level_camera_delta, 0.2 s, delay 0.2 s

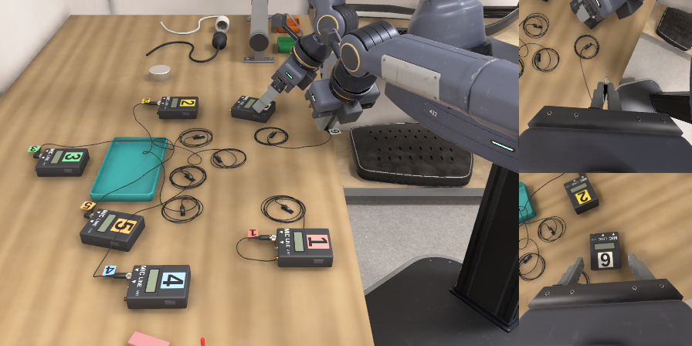R 15 537 1038, -58 79 21, 35 0 94, 83. L 120 497 858, -18 84 51, 94 0 34, 7. Camera 586, 0 58 81, 100 0 0

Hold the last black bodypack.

R493525501 L500500500500500500493
